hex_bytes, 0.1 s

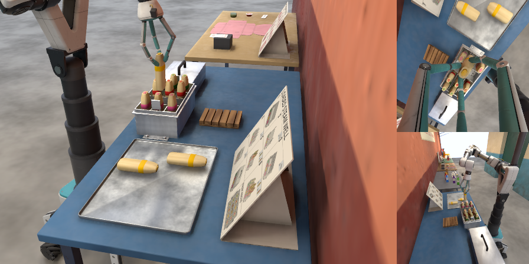R -133 394 1221, 18 98 -4, -96 18 22, 31, tips 0 -11 195, 26 8 199, -26 8 199. Base. Camera 689, -1 49 87, 100 1 0

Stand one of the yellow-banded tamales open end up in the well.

7368AF82F808803800E89800800800800800800800800800800800800
